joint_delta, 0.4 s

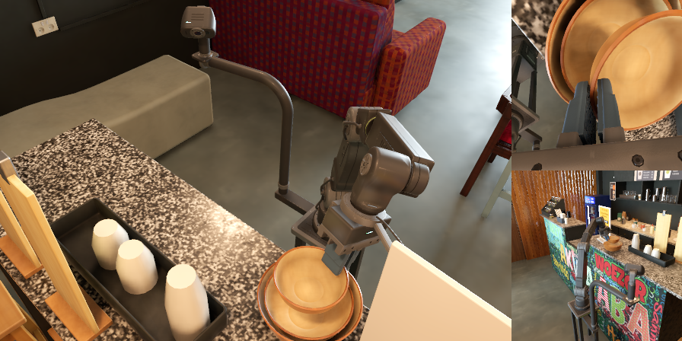R joints -41 13 60 -16 96 -37, 386 209 119, 31 -9 -95, 91 -24 33, 7. Camera 797 400 705, -55 -50 -67, -67 74 0

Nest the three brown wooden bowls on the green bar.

R506509495517505497493
